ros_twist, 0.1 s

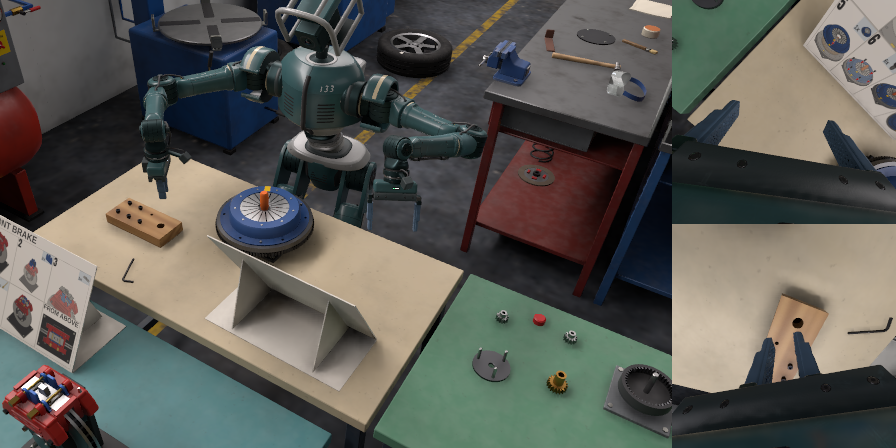R 543 -274 146, 0 1 -100, 90 44 0, 26. L 477 414 218, 39 17 -91, 40 -92 0, 110. Base. Camera 1747 733 1277, -72 -27 -63, -39 92 5

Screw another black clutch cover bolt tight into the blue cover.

right_twist: {linear: {x: 0.141, y: -0.174, z: -0.068}, angular: {x: 0.02, y: -0.08, z: -0.64}}
right_gripper: {position: 0.026}
left_twist: {linear: {x: 0.000, y: 0.000, z: 0.000}, angular: {x: 0.00, y: 0.00, z: 0.00}}
left_gripper: {position: 0.110}
cmd_vel: {linear: {x: 0.000, y: 0.000}, angular: {z: 0.00}}
